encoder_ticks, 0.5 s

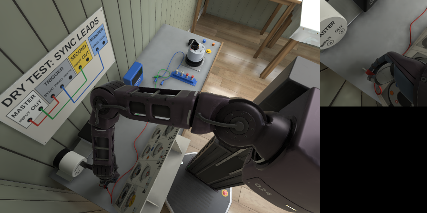R joints 49 73 -107 87 -114 26 23, 348 -426 830, 70 9 -71, -70 -12 -71, 7, tips 11 29 104, 19 49 105, 4 49 105, -9 36 47, -18 35 43. Torso joints 820. Base. Camera 290 -221 1644, -43 -25 -87, -57 82 5
2604,2874,826,3036,754,2346,2311,7,11,29,104,19,49,105,4,49,105,-9,36,47,-18,35,43,820,0,0,2048

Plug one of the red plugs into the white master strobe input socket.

2596,2863,842,2882,1061,2334,1982,0,13,49,96,18,38,100,4,39,100,-9,36,46,-18,35,43,820,0,0,2048
